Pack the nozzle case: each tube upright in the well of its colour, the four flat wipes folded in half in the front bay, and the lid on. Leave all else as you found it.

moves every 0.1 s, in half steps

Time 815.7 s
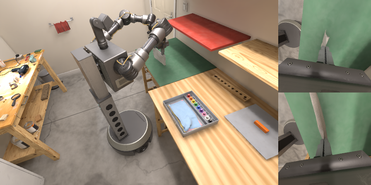C544 R531681552500600501592499540002e528595491 L514681591500600499591500541002e453597593

R524476460499478502500 L495476445499478502500
R525476459500478500500 L495476445499478502500
R522476459500478500500 L494476444500478500500e501472480
R521476461500478500500 L495476442500478500500e500468477
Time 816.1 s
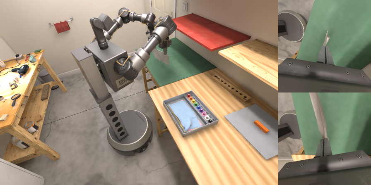C544 R536676543500600501584500554002e532590482 L513676579500600499584500555002e453591590

R521476461500478500500 L495476442500478500500
R519478467500482500500 L497480449500482500500
R514484476498486499500 L497484462499486502500e502486484
R510490485498490499500 L499490476499490502500e501484486
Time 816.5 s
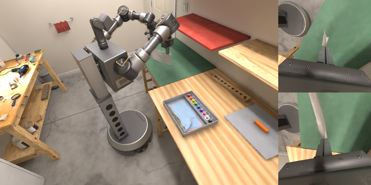C544 R540671536500600501576500565002e534585475 L512671568500600500575500566002e454587586

R505494491500494500500 L498494486e499486489
L499498492498498499500e498492496
R501500498
hold
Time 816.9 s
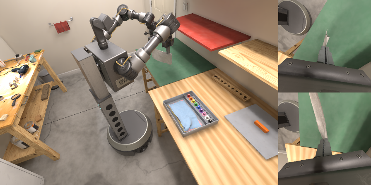C544 R540670535500600501574500567002e535585474 L512670566500600499573500568002e454585585

hold
hold
L500498500
hold
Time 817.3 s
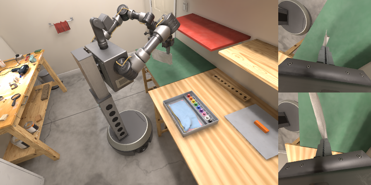C544 R541671535500600501574500567002e535585474 L512670567500600499574501568002e454585585

hold
hold
hold
hold
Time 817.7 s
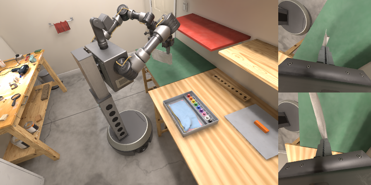C544 R541671535500600501574500567002e535585474 L512670567500600499574501568002e454585585

hold
B500500496
B500500488
B500500478
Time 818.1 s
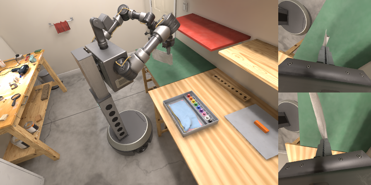C544 R541671533500600501575500566002e535585472 L513670565500600499574501567002e455585584

B500500469
R501500496 L501500496502500501500 B500500461
R501500496 L501500496 B500500452
B500500445
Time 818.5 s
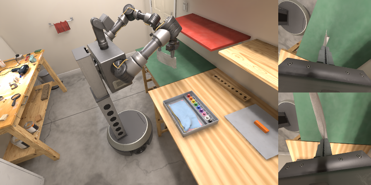C544 R547671518500600501582500557002e534585458 L523671553500600499582501558002e468585578

B500500438
B500500433
L501500498 B500500428
R500498497 B500500425
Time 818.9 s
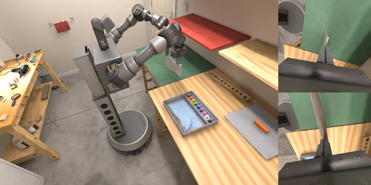C544 R554671486500600501593500538002e529585434 L539671525500600499592501538002e487585564

B500500420
L498498499 B500500419
L498498499 B500500418
B500500417
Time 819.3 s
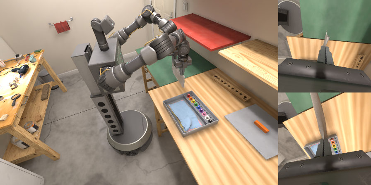C544 R553671450500600501599500514002e516585406 L548671492499600500599501514002e507585543

B500500419
B500500421
B500500426
B500500429
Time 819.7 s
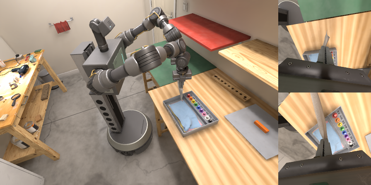C544 R544671418500600501600500491002e497585383 L549670460499600500600501491002e521585518

B500500435
B500500440
B500500447
R500500503 L500500503 B500500456
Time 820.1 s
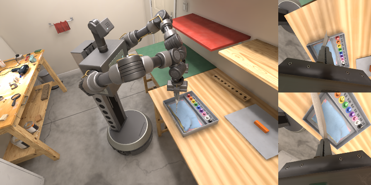C544 R532671395501600501596500473002e479585369 L544670436499600500597501474002e528585497

B500500464
B500500472
B500500481
R502500501 L500500503 B500500491
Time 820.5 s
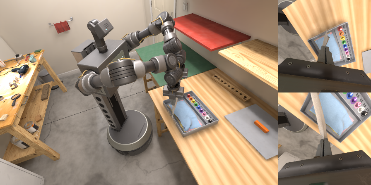C544 R526671387501600501594500466002e470585363 L541671426499600500594501467002e529585487

hold
R502500504
hold
hold
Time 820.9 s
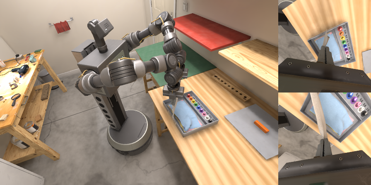C544 R527671387501600500594500466002e470585363 L541671427499600500594501467002e530585487

hold
hold
hold
hold
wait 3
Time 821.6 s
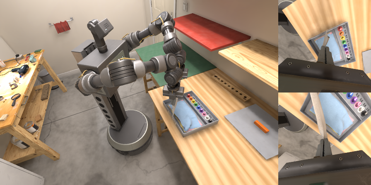C544 R527671387501600500594500466002e470585363 L541671427499600500594501467002e530585487

hold
R503500500500498500500 L502500501500498500500
R510500497498496499500 L503500500500496497500
R519500495498492496500 L506500499498490496500
R526498493498486493500 L510498497498486496500
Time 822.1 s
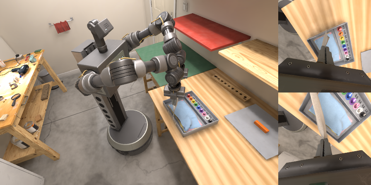C544 R529671386502600500595498469002e471585365 L542671427501600499595499470002e530585487

R535498492499482492500 L512498497498484493500
R540498488499482492500 L511500496499482492500
R542500490497482490500 L511500496499480492500
R543500491497480490500 L512500494499480492500
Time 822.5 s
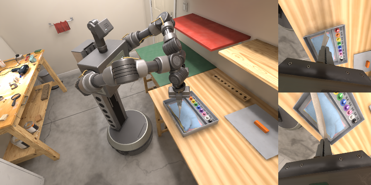C544 R537670384508600499598492482002e473586367 L544670426506600499598494483002e530586486

R542498490499480492500 L512498494497480490500
R540498491499480492500 L512498494499480492500
R542498492499480492500 L512498494499480492500
R540500491500480490500 L511500493499480492500e487492482
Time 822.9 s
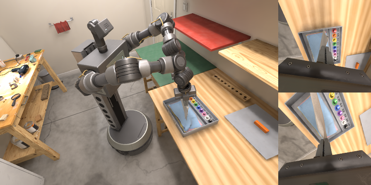C544 R546670382513599500599487497002e475588370 L547670425513599499599487498002e529586484

R541500494500480490500 L512500492500480490500e479484478
R541498494500480490500 L512498492502480491500e480490477
R541498494500482490500 L512498492501482493500
R541498494500482490500 L512500492501482493500
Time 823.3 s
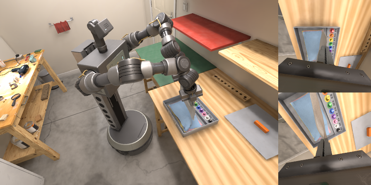C544 R553670381519598503598481510002e477590372 L549670423518598502598482511002e525585480

R542500495502480491500 L513500490502480491500
R541500497502480491500 L513500490502480491500
R539504496502482491500 L513504490502482491500
R534512499501484493500 L513510493502484491500
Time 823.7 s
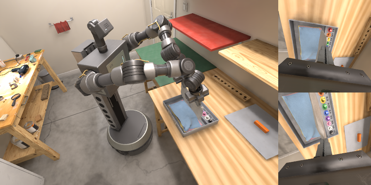C544 R563670380525597508593474525002e481595375 L552670421524597506593475526002e523587474

R526524500501490493500 L512522497502490494500
R519532502 L510532500501496496500
R510532503 L509532502
R508526503501500498500 L508526503
